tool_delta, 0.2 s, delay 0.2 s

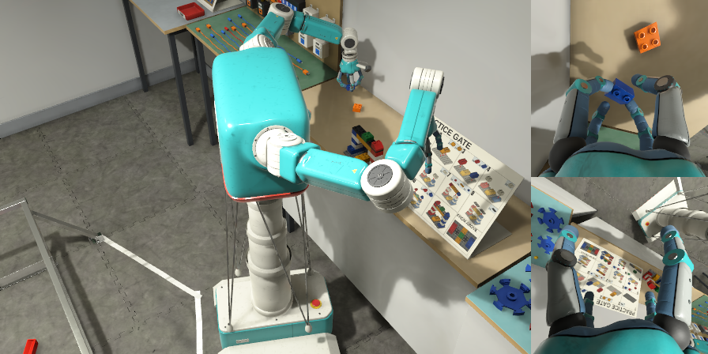R 344 967 1142, -1 100 0, -28 0 96, 126, tips 0 -73 123, 72 0 123, 0 72 123, -72 0 123. L 284 1300 1984, 7 100 1, 6 1 -100, 48, tips 0 31 123, 20 0 121, 0 -30 123, -20 0 121. Base. Camera 1375, -3 67 74, 100 5 0

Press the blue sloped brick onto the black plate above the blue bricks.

R500500500t500500500i500500500r500500500 L494598474500500495501t500500500i487500494m500500500r514500494 B500500500
